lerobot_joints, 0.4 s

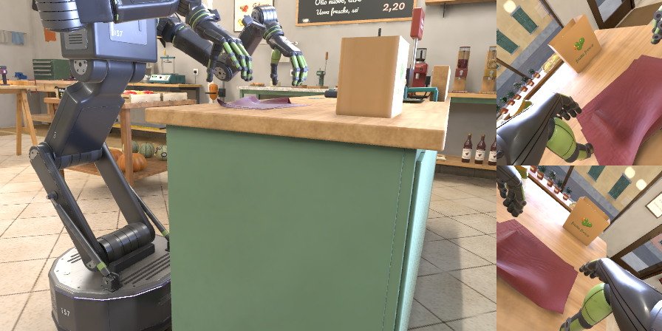R joints 73 35 -71 102 42 -82 62, 566 -118 958, 6 1 -100, 100 0 6, 96, tips 15 -11 123, 21 105 124, 4 105 126, -13 106 121, -28 102 103. L joints 54 15 -31 84 28 -89 17, 618 126 950, -1 1 -100, -98 22 1, 60, tips 15 -9 124, 21 -85 125, 4 -84 126, -13 -85 121, -28 -87 109. Torso joints 410. Camera 1068 -929 948, -46 86 -23, 88 48 2
{"right_j1.pos": 72.5, "right_j2.pos": 34.7, "right_j3.pos": -70.8, "right_j4.pos": 101.9, "right_j5.pos": 41.8, "right_j6.pos": -81.8, "right_j7.pos": 62.4, "right_grip.pos": 100, "right_thumb_x.pos": 14.8, "right_thumb_y.pos": -11.1, "right_thumb_z.pos": 123.0, "right_index_x.pos": 21.1, "right_index_y.pos": 104.8, "right_index_z.pos": 124.4, "right_middle_x.pos": 4.0, "right_middle_y.pos": 105.2, "right_middle_z.pos": 125.8, "right_ring_x.pos": -12.6, "right_ring_y.pos": 105.9, "right_ring_z.pos": 121.4, "right_little_x.pos": -27.6, "right_little_y.pos": 102.3, "right_little_z.pos": 103.4, "left_j1.pos": 54.0, "left_j2.pos": 15.1, "left_j3.pos": -31.0, "left_j4.pos": 83.6, "left_j5.pos": 28.2, "left_j6.pos": -88.7, "left_j7.pos": 17.3, "left_grip.pos": 63, "left_thumb_x.pos": 14.7, "left_thumb_y.pos": -9.3, "left_thumb_z.pos": 124.3, "left_index_x.pos": 20.9, "left_index_y.pos": -84.5, "left_index_z.pos": 125.0, "left_middle_x.pos": 4.0, "left_middle_y.pos": -84.4, "left_middle_z.pos": 125.5, "left_ring_x.pos": -12.6, "left_ring_y.pos": -84.8, "left_ring_z.pos": 121.3, "left_little_x.pos": -27.8, "left_little_y.pos": -86.8, "left_little_z.pos": 109.4, "t1.pos": 410.1}

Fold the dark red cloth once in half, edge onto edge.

{"right_j1.pos": 72.3, "right_j2.pos": 32.7, "right_j3.pos": -71.1, "right_j4.pos": 97.3, "right_j5.pos": 42.2, "right_j6.pos": -79.0, "right_j7.pos": 59.5, "right_grip.pos": 72, "right_thumb_x.pos": 14.8, "right_thumb_y.pos": 6.1, "right_thumb_z.pos": 124.2, "right_index_x.pos": 21.0, "right_index_y.pos": 86.0, "right_index_z.pos": 125.8, "right_middle_x.pos": 4.0, "right_middle_y.pos": 89.7, "right_middle_z.pos": 125.3, "right_ring_x.pos": -12.5, "right_ring_y.pos": 88.9, "right_ring_z.pos": 121.5, "right_little_x.pos": -27.7, "right_little_y.pos": 88.2, "right_little_z.pos": 109.3, "left_j1.pos": 52.8, "left_j2.pos": 15.0, "left_j3.pos": -31.3, "left_j4.pos": 84.5, "left_j5.pos": 25.9, "left_j6.pos": -89.0, "left_j7.pos": 20.3, "left_grip.pos": 56, "left_thumb_x.pos": 14.8, "left_thumb_y.pos": -12.2, "left_thumb_z.pos": 124.3, "left_index_x.pos": 20.9, "left_index_y.pos": -81.5, "left_index_z.pos": 125.5, "left_middle_x.pos": 4.0, "left_middle_y.pos": -82.9, "left_middle_z.pos": 125.5, "left_ring_x.pos": -12.6, "left_ring_y.pos": -82.8, "left_ring_z.pos": 121.3, "left_little_x.pos": -27.8, "left_little_y.pos": -84.8, "left_little_z.pos": 109.4, "t1.pos": 410.1}
